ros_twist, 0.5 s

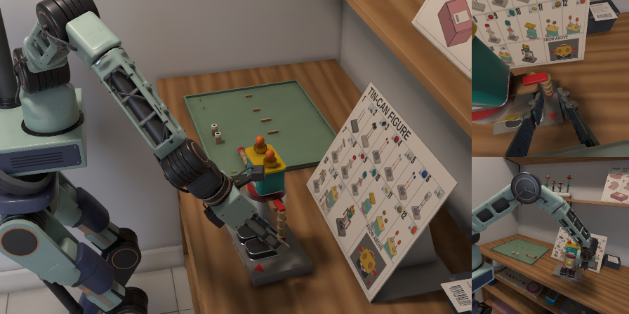R 468 -470 99, 59 9 -80, 19 -98 3, 35. Base. Camera 222 -1551 1012, 14 83 -54, 98 -18 -4

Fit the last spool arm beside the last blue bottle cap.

twist: {linear: {x: -0.094, y: 0.000, z: 0.113}, angular: {x: 0.01, y: -0.01, z: 0.08}}
gripper: {position: 0.035}
cmd_vel: {linear: {x: 0.000, y: 0.000}, angular: {z: 0.000}}
